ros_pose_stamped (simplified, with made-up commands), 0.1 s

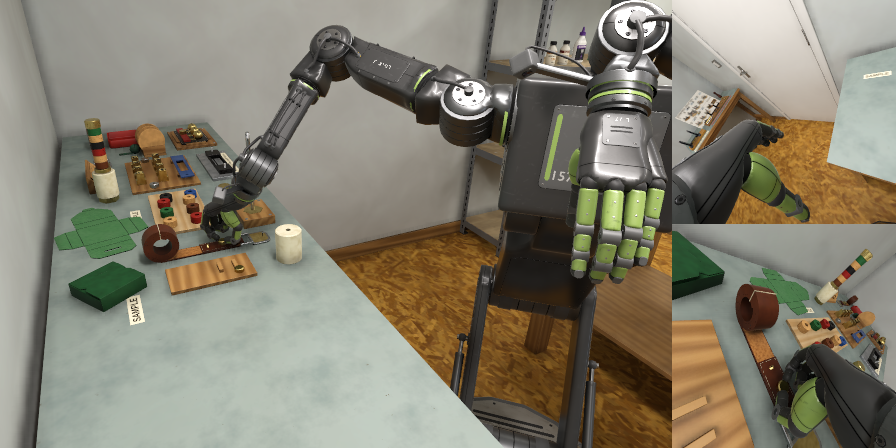R 118 -714 867, 0 0 -100, -18 -98 0, 5, tips 17 32 106, 19 61 107, 6 44 71, -10 40 63, -21 39 57. L 420 -65 1150, 0 0 -100, -100 0 0, 96, tips 15 12 123, 21 -106 124, 4 -106 125, -13 -107 122, -28 -104 102. Base. Camera 941 -175 1400, -85 -28 -45, -32 95 1
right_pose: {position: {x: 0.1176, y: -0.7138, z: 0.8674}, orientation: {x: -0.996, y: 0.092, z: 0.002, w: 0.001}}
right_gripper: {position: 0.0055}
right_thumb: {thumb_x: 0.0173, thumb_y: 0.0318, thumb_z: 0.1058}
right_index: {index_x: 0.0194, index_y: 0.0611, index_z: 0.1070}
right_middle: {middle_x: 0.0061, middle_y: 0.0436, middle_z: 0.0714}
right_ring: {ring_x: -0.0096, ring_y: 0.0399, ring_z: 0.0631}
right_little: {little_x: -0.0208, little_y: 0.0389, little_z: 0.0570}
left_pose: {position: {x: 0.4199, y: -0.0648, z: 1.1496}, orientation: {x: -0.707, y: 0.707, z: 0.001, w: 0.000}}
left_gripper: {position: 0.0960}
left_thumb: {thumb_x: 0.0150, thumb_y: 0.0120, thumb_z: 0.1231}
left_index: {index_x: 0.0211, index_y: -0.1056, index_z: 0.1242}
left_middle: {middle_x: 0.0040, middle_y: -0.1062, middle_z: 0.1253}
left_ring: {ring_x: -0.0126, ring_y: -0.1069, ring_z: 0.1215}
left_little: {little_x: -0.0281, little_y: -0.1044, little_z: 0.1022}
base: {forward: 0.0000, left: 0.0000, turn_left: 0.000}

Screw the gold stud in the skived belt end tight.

right_pose: {position: {x: 0.1180, y: -0.7126, z: 0.8651}, orientation: {x: -0.941, y: 0.338, z: 0.002, w: 0.002}}
right_gripper: {position: 0.0000}
right_thumb: {thumb_x: 0.0193, thumb_y: 0.0496, thumb_z: 0.0968}
right_index: {index_x: 0.0210, index_y: 0.0440, index_z: 0.0979}
right_middle: {middle_x: 0.0061, middle_y: 0.0436, middle_z: 0.0684}
right_ring: {ring_x: -0.0096, ring_y: 0.0399, ring_z: 0.0601}
right_little: {little_x: -0.0203, little_y: 0.0389, little_z: 0.0553}
left_pose: {position: {x: 0.4207, y: -0.0651, z: 1.1494}, orientation: {x: -0.708, y: 0.707, z: 0.001, w: 0.000}}
base: {forward: 0.0001, left: 0.0001, turn_left: 0.000}
